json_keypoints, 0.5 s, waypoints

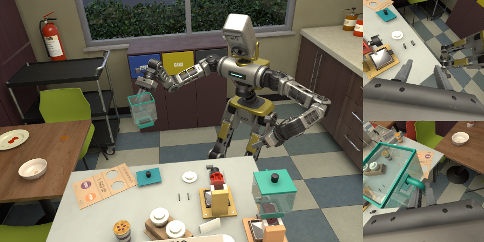R 636 -259 323, 72 7 -69, 9 -100 0, 11. L 461 355 236, 1 -71 -70, -100 -1 0, 56. Base. Camera 1395 824 1043, -58 -59 -56, -68 73 -6
{"right": {"points": [549.7, -266.8, 406.2, 634.2, -243.5, 322.9, 637.1, -274.4, 322.9]}, "left": {"points": [460.2, 440.6, 320.4, 423.2, 355.0, 235.8, 499.0, 355.8, 235.9]}, "base": [0.0, 0.0, 0.000]}

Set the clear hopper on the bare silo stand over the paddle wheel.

{"right": {"points": [548.3, -266.8, 406.8, 633.6, -245.3, 324.1, 636.1, -271.7, 324.0]}, "left": {"points": [459.9, 440.6, 320.6, 422.8, 355.1, 236.0, 498.7, 355.8, 236.1]}, "base": [0.0, 0.0, 0.294]}
